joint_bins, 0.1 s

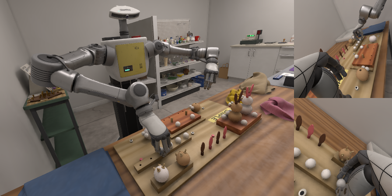R joints 74 60 -95 110 37 -55 90, 689 -211 47, 0 0 -100, 100 0 0, 17, tips 16 33 134, 26 65 135, 7 67 135, -11 44 69. L joints 19 75 -19 130 84 -50 7, 531 275 138, 1 -26 -97, -71 67 -19, 44, tips 14 -21 134, 26 -81 135, 7 -81 135, -11 -43 72. Torso joints 676. Base. Camera 1024 -452 441, -79 47 -39, 55 83 -9

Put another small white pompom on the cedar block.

129 129 128 129 129 128 127 2 128 128 128 128 128 128 128 128 128 128 128 127 128 128 128 128 128 128 128 109 128 128 128 128 128 128 128 128 128 128 128 128 128 128 128 128
